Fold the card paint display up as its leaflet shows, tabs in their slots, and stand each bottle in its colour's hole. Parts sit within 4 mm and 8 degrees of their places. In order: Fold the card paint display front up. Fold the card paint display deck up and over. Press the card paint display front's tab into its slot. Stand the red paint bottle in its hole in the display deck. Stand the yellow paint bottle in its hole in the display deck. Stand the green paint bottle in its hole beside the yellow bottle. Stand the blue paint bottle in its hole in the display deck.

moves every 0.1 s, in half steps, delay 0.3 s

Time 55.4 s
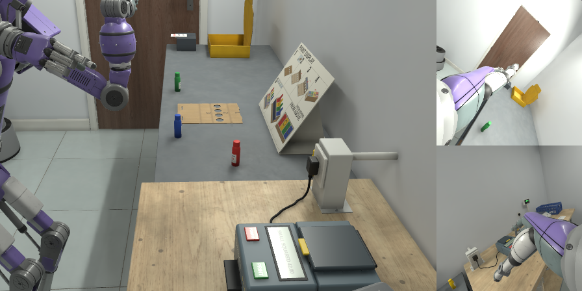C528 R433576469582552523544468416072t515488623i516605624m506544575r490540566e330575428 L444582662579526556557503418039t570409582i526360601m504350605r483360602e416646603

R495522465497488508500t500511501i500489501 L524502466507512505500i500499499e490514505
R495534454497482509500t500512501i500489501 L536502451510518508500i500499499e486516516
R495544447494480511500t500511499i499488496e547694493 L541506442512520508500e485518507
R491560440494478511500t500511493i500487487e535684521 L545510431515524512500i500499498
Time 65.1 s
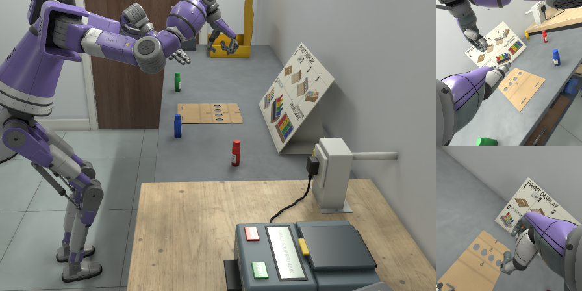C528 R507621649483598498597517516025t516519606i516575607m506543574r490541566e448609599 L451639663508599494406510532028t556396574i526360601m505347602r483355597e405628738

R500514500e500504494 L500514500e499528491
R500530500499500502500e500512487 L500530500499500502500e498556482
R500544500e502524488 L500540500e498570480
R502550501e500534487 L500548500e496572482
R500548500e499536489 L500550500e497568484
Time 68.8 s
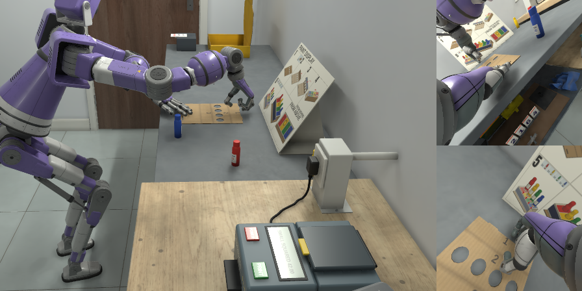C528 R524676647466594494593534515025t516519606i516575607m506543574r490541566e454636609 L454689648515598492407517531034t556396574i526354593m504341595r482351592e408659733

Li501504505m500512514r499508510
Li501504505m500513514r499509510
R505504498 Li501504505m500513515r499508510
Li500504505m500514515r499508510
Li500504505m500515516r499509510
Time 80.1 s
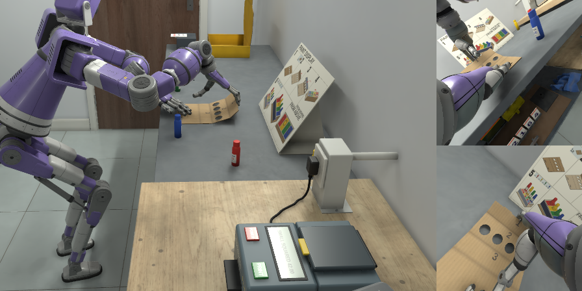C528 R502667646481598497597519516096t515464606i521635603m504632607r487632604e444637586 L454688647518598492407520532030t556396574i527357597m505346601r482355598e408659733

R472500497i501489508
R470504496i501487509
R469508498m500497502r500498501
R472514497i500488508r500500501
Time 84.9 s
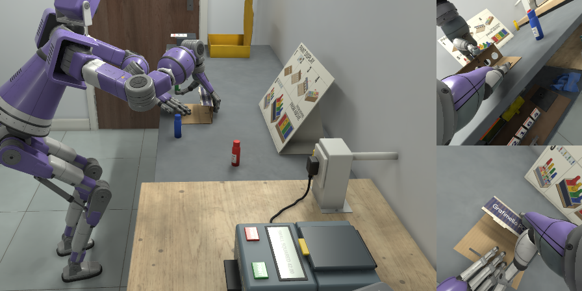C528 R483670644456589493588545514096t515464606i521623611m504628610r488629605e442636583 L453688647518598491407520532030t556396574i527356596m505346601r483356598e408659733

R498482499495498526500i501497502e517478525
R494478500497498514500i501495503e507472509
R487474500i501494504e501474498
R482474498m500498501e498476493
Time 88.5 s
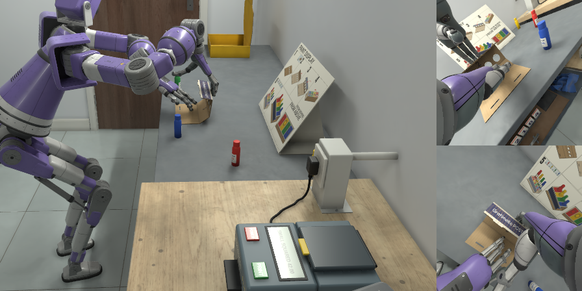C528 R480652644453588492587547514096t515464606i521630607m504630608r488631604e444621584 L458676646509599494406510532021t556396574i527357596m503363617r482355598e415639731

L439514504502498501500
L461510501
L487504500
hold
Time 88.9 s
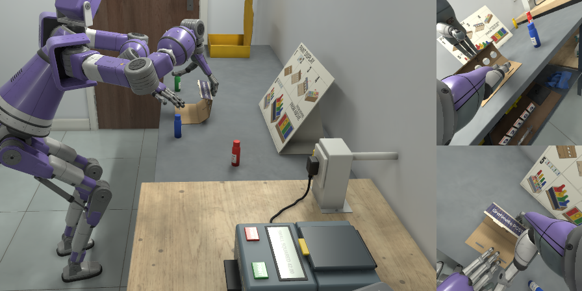C528 R480652644453588492587547514096t515464606i521630607m504630608r488631604e444621584 L445678647509599494405510531029t556396574i527357596m504347603r482355598e415638733

hold
hold
hold
hold
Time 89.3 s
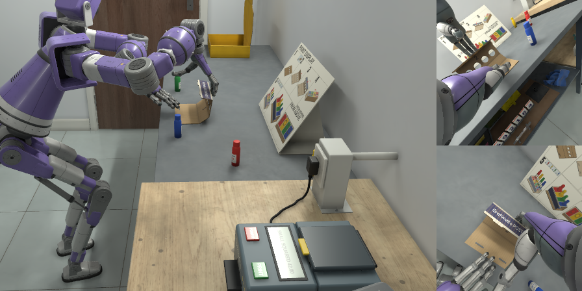C528 R480652644453588492587547514096t515464606i521630607m504630608r488631604e444621584 L442679647509599495405510530029t556396574i527357596m505347603r482355598e415639733

L494520498
R498500499 L489540496500498500500
R484498497500496500500 L491544497e492538497
R470496494500494500500 L494536500e488546498
R464494494 L497522501
R463494496 Lr500501500
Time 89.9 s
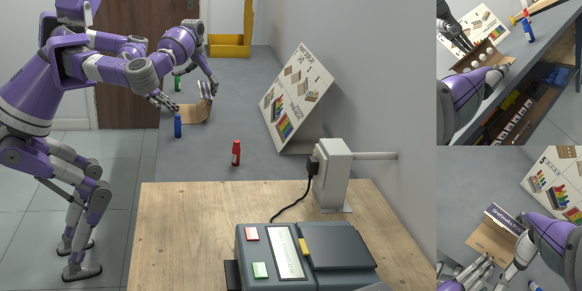C528 R480652644453588492587547514096t515464606i521630607m504630608r488631604e443621584 L440683647509599495405510530029t556396574i527357596m505347602r482355598e414642733

R463500496 L500510500501500504500m500505505r500501501
R463504496 Lm500505506r500502503
R463508496m500500501 Lm500506507r500502503
R463512496i501499501 Lm500505506r500503504
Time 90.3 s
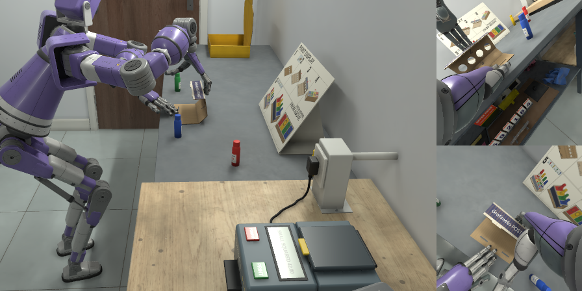C528 R473650643454588491587547516096t515464606i521630607m504630608r488631604e441621580 L440687646511599494405512529031t556396574i527357596m505343597r482353595e413648733

R468516495 Lm500506507r500504504
R470518496 Lr500504504
R475518498 Lr500504504
R482516498i500498501 Lm500506507r500504505
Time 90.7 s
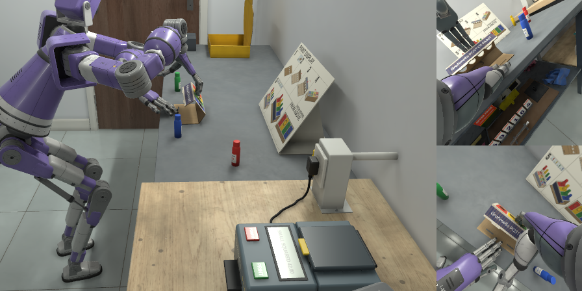C528 R465652642454589491587546516096t515464606i521631606m504631608r488631604e438622577 L440687646511599494405513529031t556396574i527357596m504343597r482353595e413648733

R485516499m501498501 Lm500507508
R486518497i499500500 L499508502r500505505
Rm501497502 Lm500507508
R498506499 Lm500507509r501505505
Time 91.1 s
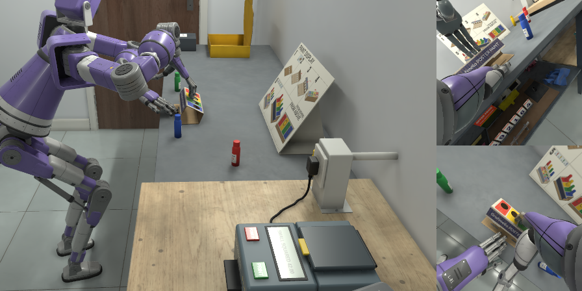C528 R459655642455589491587546516096t515464606i521630607m504632607r488631604e435623574 L440687646512599494405513529031t556396574i527357596m504343598r482354595e413648733

Rm500497502 Lm500508509
Rm500497502 Lm500509510
Lm500510511r500505506
Rm501496502 Lm500510511r500506506
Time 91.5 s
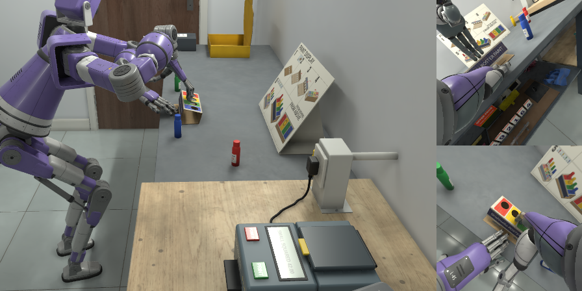C528 R457657641455589491587546516096t515464606i521630607m504632607r488631604e434623573 L440687646512599494405513529031t556396574i527357596m504344598r482354596e413648733

Lm500511512r500506506
Lr500505506
R500502500m500497502 Lm500511512r501506506
Lr501505506
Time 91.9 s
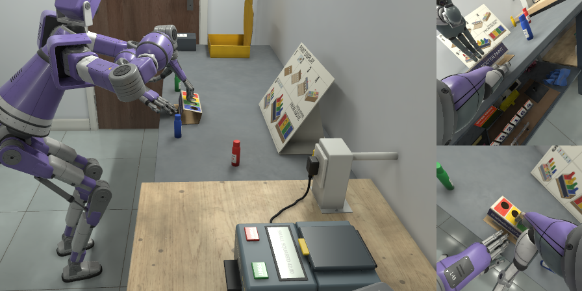C528 R457657641455589491587546516096t515464606i521630607m504630608r488631604e434623573 L440687646512599494405514529030t556396574i527357596m504345600r482356598e413648733

Rm500497503 Lm500511511r500504505
R496504499
R492508497499498502500 Lm500511511r500504504
R491510497 Lm500511511r500505505
R491508497499498502500 Lm500512511
Rm500498501 Lr500503503
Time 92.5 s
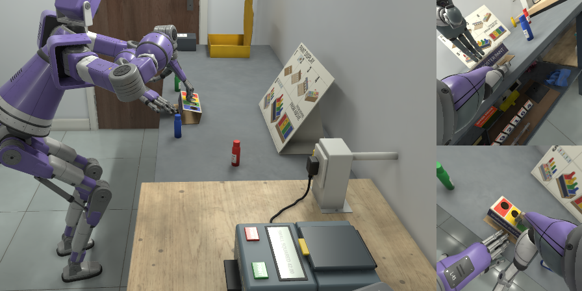C528 R457657641455589491587546516096t515464606i521630607m504630609r488631604e434623573 L440686646513599494405514529030t556396574i527357596m504346601r482356599e413648733

Lm499512512
R500502500
Lm499513513
Lm500513513r500503503
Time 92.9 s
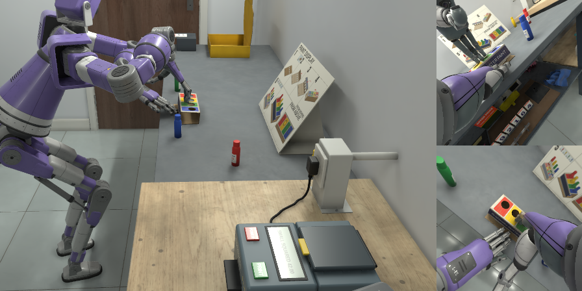C528 R455658641455589490587546517096t515464606i521630607m504630609r488631604e433623572 L440687646513599494405514529030t556396574i527357596m504346601r482356598e413648733

Rm500499501
Lr501502502
Rm499499500
hold
R500504500 Lr500502502
R498506499 Lm500514513
R496506499
R496506499m500499501 Lm499514514
R498510499
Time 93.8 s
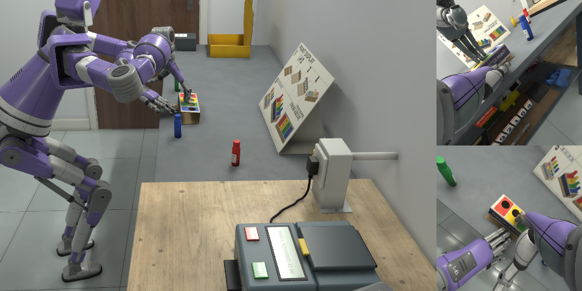C528 R455658641455589490587546518096t515464606i521630607m504630608r488631604e433623571 L440687646513599494405514529030t556396574i527357596m504346601r483356598e413648733

R498512499m500498502
R501510498
R501512498
Rm500499502
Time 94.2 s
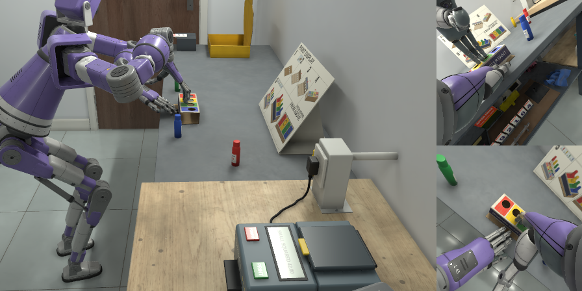C528 R454659641455589490587546518096t515464606i521630607m504631607r488631604e432624571 L440686646513599494405514529030t556396574i527357596m504346601r482356598e413648733

Lm500514514
hold
Rm500500503
Lm500514513
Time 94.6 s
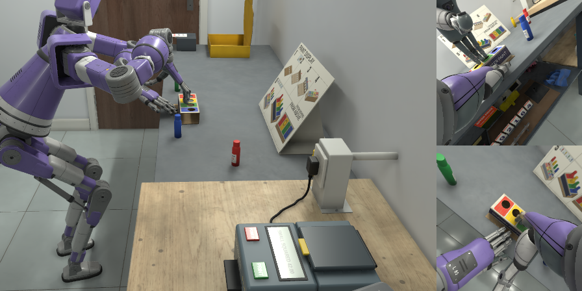C528 R454660641457590491588544518096t515464606i521630607m504630607r488631604e432624571 L440686646513599494405514529030t556396574i527357596m504346601r482356598e413648733

Lm500513513
Lm500514513
Lm500515513r501501502
L499510502
Rm500501501 L504496501m500515514
L506482500m500516514r500500501
L509472499m500515513
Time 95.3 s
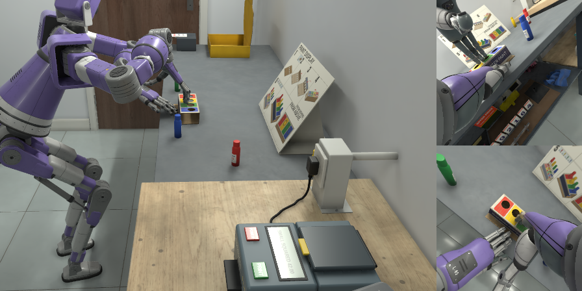C528 R454660641457590491588544518096t515464606i521630607m504630609r488631604e432624570 L440686646513599494405514529030t556396574i527357596m504346601r482356598e413648733

L509466499
L507462498r499498497
Rm500501501 L503464503m500493495e508460503
R500500500 L493474532m500489491r498496495e502454532
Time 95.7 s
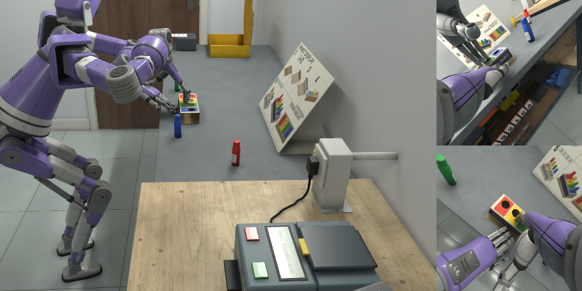C528 R454660641457590491588544518096t515464606i521630607m504630608r488631604e432624570 L441683646510599494405511529024t556396574i527357596m505357611r483358601e414646732

R500484500 L482484564m500489491r498496494e489470564
R500454500m499501500 L475488578m500491492r499496495e479486579
R500430500m500500499 L475490572m500494494
R500450500 L483494543
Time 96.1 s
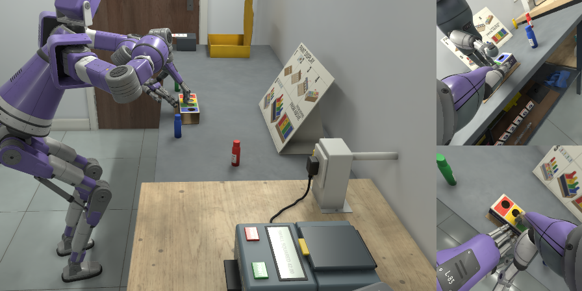C528 R454660641457590491588544518096t515464606i521630607m505630609r488631604e432624571 L441675649509599495405510529025t556396574i527357596m505356611r483359602e415638735

Rm500499499
hold
hold
hold
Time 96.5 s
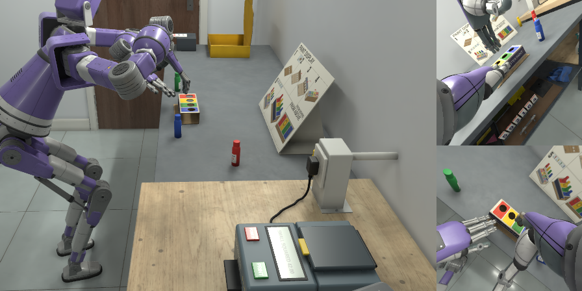C528 R454649641454589490587547517096t515464606i521630607m504631608r488631604e434621573 L436673663509599494405511529029t556396574i527357596m505347603r482358601e410637749

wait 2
R500500500
R497498501
hold
R500500500
hold
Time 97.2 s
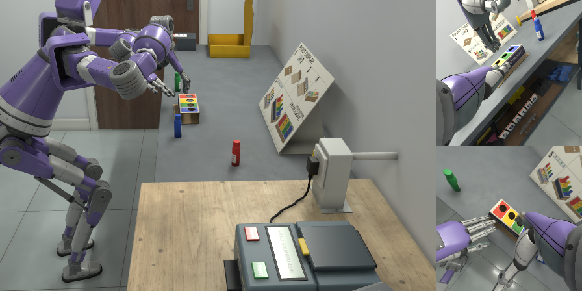C528 R454649641454588490587547517096t515464606i521630607m504630608r488631604e435621573 L436673663509599495405510529029t556396574i527357596m505347602r482358601e410637748

hold
Rt500501501i501499501
Rt500505505i501494506m500497503r500491505
Rt502512511i502488511m501489510r499458511
Rt498519514i502483513m502486512r501420489
Rt498519512i502484511m502484512r502424465
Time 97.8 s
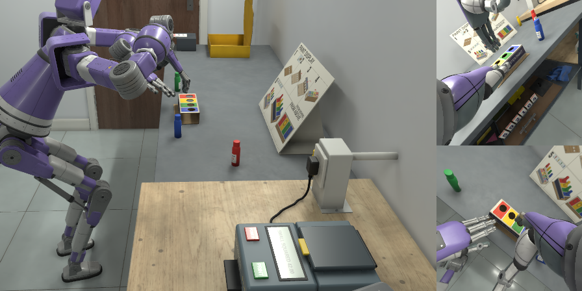C528 R454648641454588490587547517096t515464606i521629608m504630608r488631604e435621573 L436673663509599495405510529029t556396574i527357596m505347602r482358601e410637748

Rt500513507m501485509r501455456
Ri500492503r501487473
Rt501502501r501498490
Rr501499494
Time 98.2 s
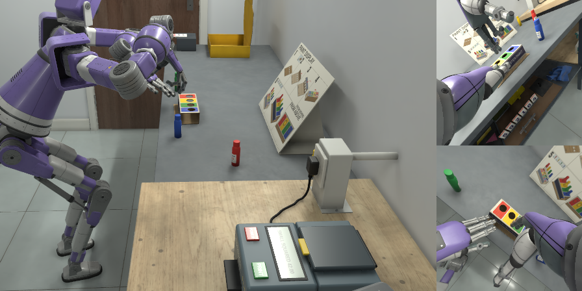C528 R454649641454588490587547517096t514484622i523612622m506614622r488546587e435621573 L436673663509599495405510529029t556396574i527357596m505347602r482358601e410637748

R510498484503506497500t500507501i501496500m500494500 L498498512
R526494454506518489500t500512501i501491500m500489500 L491492533
R537492430508528484500t500511501i501492499m500489500 L484490545
R541494423508530484500t500512500m500488500 L483492549
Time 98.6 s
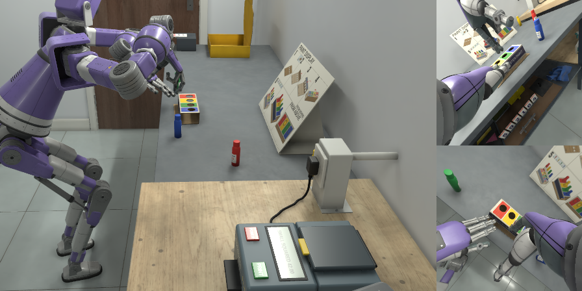C528 R454648640454588491587547517096t515488623i523601626m506606626r490540568e435621573 L436673663509599495405510529029t556396574i527357596m505347602r482358601e410637748

R541494423508530484500t500511500i500494499m500488500 L479512550e468504550
R541496423508530484500t500512500i500489500m500488500 L472540550e462518550
R539496429508528484500t500512500i500487500m500488500 L467564539
R536498434508530484500t500501500i500499500m500499500 L465584528
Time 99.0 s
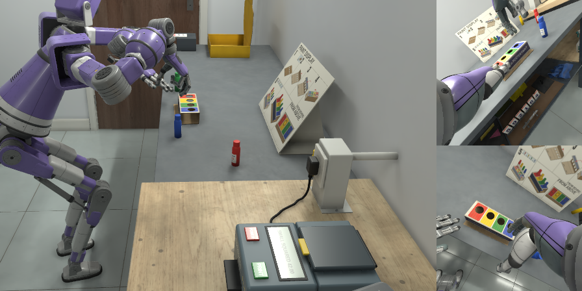C528 R463647626464593505593536501074t515503624i524592625m506592625r490540566e424622564 L433672673509599494405510529029t556396574i527357596m505347602r482358601e406636757

R532498439508530484500t500509499i499497500m500496499r500500499e457508479 L464592519
R532500439508530482500t500499500i500497500m501497500r500501500e457510483 L459594520e457558521
R534500440508530482500t500503500m500495500 L452604524i500501501m499503504r499501502e450556523
R536502438508530484500t500502500i500498500m500499500 L441618530i499502503e442558522
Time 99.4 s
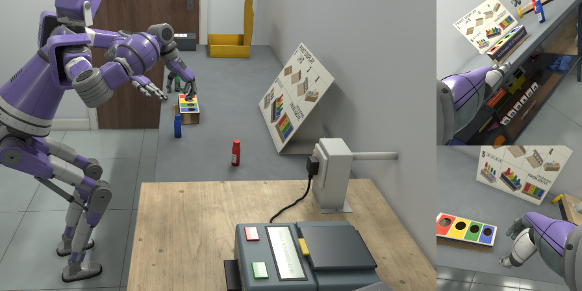C528 R471647611478596518595525481054t515513624i524582625m506581626r490540566e411622557 L426687681510599494405511529030t556396574i527357596m505345600r482355598e397645766

R534502438508530484500t501516497i499494499m500494498r500500498 L431628533i500502503m498514523r498511518e435558522
R496498511499496502500t500501500i500498500m500499500r500499500 L502498501500500500500r498517530e503498499
Rt500505500i500496500m500496500r500499499 L546434484r499510513
Rt501511498i500493499m500494499r500500498 Lm500503504r500500499
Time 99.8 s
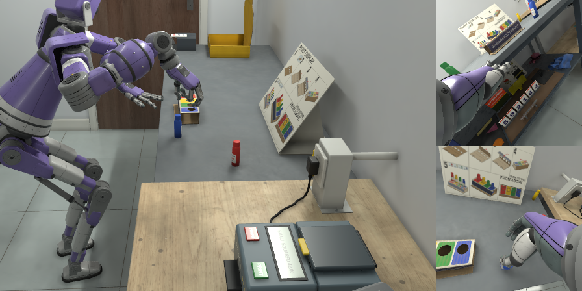C528 R480647597496596527591515461045t515517624i524578625m506577625r490541566e402624554 L419701684521598493408522531039t556396574i527355595m506329568r484339569e386656771

Rt502523494i499488498m500488497r500500497 Lr500497497
Ri499490498m500491497r500500497 Lr500497496
R499500502t499486503i501505501m500505502r500500503 Lm501500500r500497496
Rt498476505i501512502m500512503 Lm500500499r500499498
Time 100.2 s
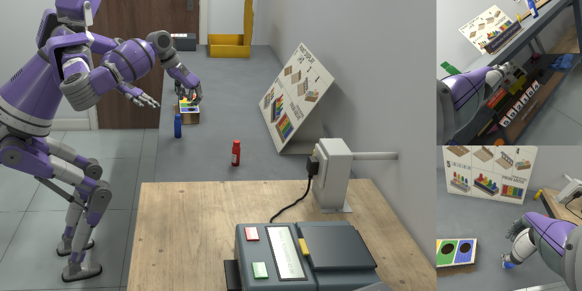C528 R478647600492596526592517465026t516529623i523570625m506571624r490540564e402624554 L421699684522597493408523531029t556396574i527357597m504347602r482358601e386656772

Rr500500503 Lr500500499
Lr500501501
hold
hold
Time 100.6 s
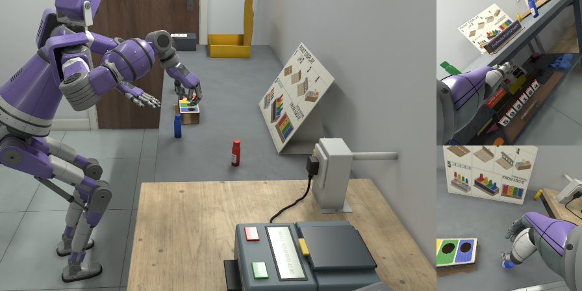C528 R478646600492596526592517465036t515523624i524574625m506574625r490540566e402624554 L421699684521598493407522531029t556396574i527357597m504347602r482355597e386656772

R510498482501508496500 L494518504
R525494453506520489500 L478544514
R533494435507526486500 L466560520
R536496432508528484500 L461564520e449528518
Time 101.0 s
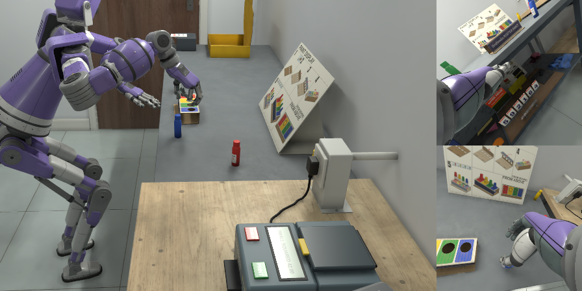C528 R478646600493596526592516465044t515517624i524576625m506576625r490540566e402624554 L421699684521598493407522531029t556396574i527357597m504347602r482355598e386656772

R534498440508528484500 L466562520e454522516
R533500442508528484500 L466564520e451522515
R530502443506528483500 L466564520e451522513
R530504443505528485500 L466562520e454518512
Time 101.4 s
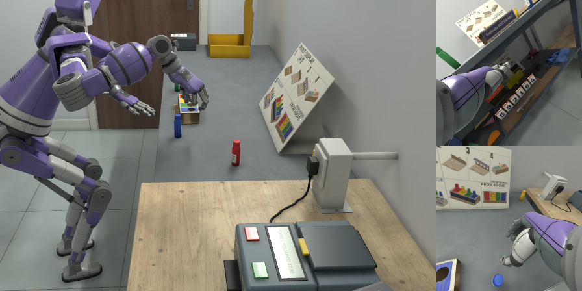C528 R486645587508595531585510448044t515517624i524576625m506577625r490540566e398624553 L414712688521598493407522531029t556396574i527357597m504347602r482355598e377662775

R533504442507528486500 L465564522e454518510
R534506440508528484500 L466562520e456516506
R531506441508530484500 L466564520e458514505
R528506444508530484500 L466562520e461512501
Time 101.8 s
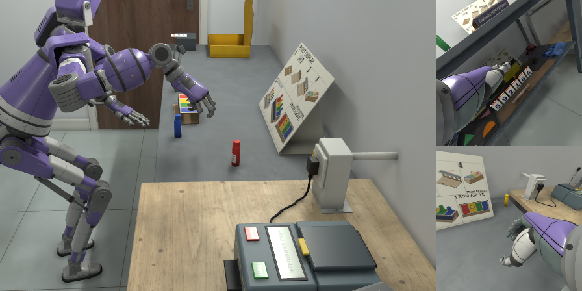C528 R494645574526591533573504432044t515517624i524576625m506577625r490540566e395625552 L406726693521598493407522531029t556396574i527357597m504347602r482355598e366667778

R532508445506528483500 L464564519e464514500
R533510442505526485500 L466562520e466514499
R535514440507526486500 L466562520e459518496
R536516438507528486500 L468562521e451520494
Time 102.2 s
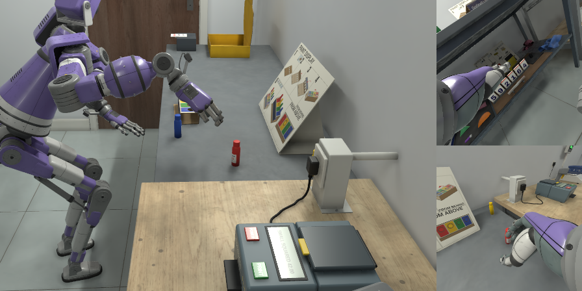C528 R502646561544585531556501417044t515517624i524576625m506577625r490540566e394625552 L399740697521598493407522531029t556396574i527357597m504347602r482355598e357670779

R526512454504522489500 L476546515
R511506481 L489520507
hold
hold
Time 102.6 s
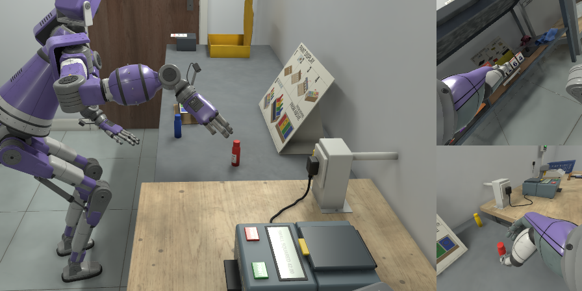C528 R510649548558578525539500408044t515517624i524576625m506577625r490540566e397626553 L391753701521598493407522531029t556396574i527357597m504347602r482355598e348674778

R500500500
L500500500
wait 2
R513518500t500504500i500496500m500497500
R525534502t500505500i500498500m500498500
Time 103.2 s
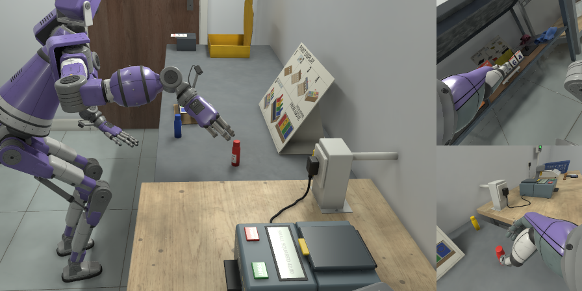C528 R510650547559577523537500407044t515517624i524576625m506577625r490540566e398625553 L391754702521598493407522531029t556396574i527357597m504347602r482355598e346674777

R526536505t501515498i499493499m500493499r500500498
R521530505t500503500i500496500m500496500r499500500
R519526507t500503500i500495500m500495500r500500501
R519524507t500497500i500501500m500500501r500500501
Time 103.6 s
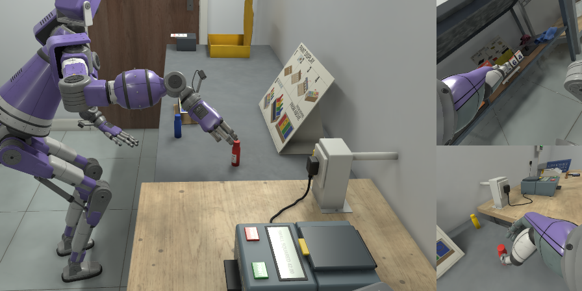C528 R514654547559577524537500407038t515521624i524574625m506574625r490540566e400625554 L391754702521598493407522531029t556396574i527357597m504347602r482355598e346674777

R513516505t501509498i500496499m500496499r500500499
Rt500500501i500498500m500498500r501500500
Rt500503500m500497499r500500499
Rt501512497i499493499m500492498r500501498
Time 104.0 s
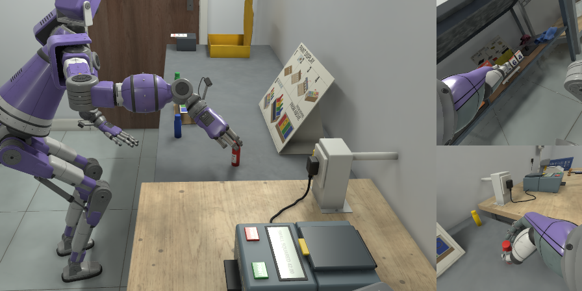C528 R518660548559577524537500407029t515525624i523570625m506570625r490540566e404625555 L391754702521598493407522531029t556396574i527357597m504347602r482355598e346674777

Rt500498500i500500501m500500501r500500501
Ri500501500m500502501r500500501
Rt499492502i501503500m500504501
Rt499497501i501501500
